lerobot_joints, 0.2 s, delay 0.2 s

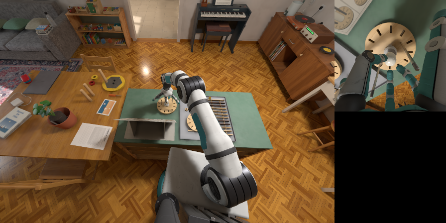R joints -30 72 59 0 49 27, 651 339 114, 0 0 -100, 100 6 0, 34, tips 0 -25 146, 113 -37 129, 14 20 146, -15 20 146, -113 -37 129. Torso joints 865. Base. Camera 10 203 995, 50 10 -86, 20 -98 0
{"j1.pos": -29.8, "j2.pos": 72.0, "j3.pos": 59.0, "j4.pos": -0.2, "j5.pos": 48.8, "j6.pos": 26.6, "grip.pos": 21, "thumb_x.pos": 0.0, "thumb_y.pos": -24.6, "thumb_z.pos": 145.9, "index_x.pos": 112.8, "index_y.pos": -36.5, "index_z.pos": 129.2, "middle_x.pos": 13.6, "middle_y.pos": 20.5, "middle_z.pos": 146.3, "ring_x.pos": -15.2, "ring_y.pos": 20.1, "ring_z.pos": 146.5, "little_x.pos": -112.8, "little_y.pos": -36.7, "little_z.pos": 128.9, "t1.pos": 864.7, "forward.pos": 0.0, "left.pos": 0.0, "turn_left.pos": 0.0}

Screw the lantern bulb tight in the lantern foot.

{"j1.pos": -29.8, "j2.pos": 73.1, "j3.pos": 58.3, "j4.pos": -0.2, "j5.pos": 48.5, "j6.pos": -11.6, "grip.pos": 21, "thumb_x.pos": 0.0, "thumb_y.pos": -24.8, "thumb_z.pos": 145.9, "index_x.pos": 113.5, "index_y.pos": -37.2, "index_z.pos": 128.5, "middle_x.pos": 14.3, "middle_y.pos": 20.4, "middle_z.pos": 146.7, "ring_x.pos": -15.2, "ring_y.pos": 20.4, "ring_z.pos": 146.7, "little_x.pos": -112.5, "little_y.pos": -36.5, "little_z.pos": 128.9, "t1.pos": 864.7, "forward.pos": 0.0, "left.pos": 0.0, "turn_left.pos": 0.0}
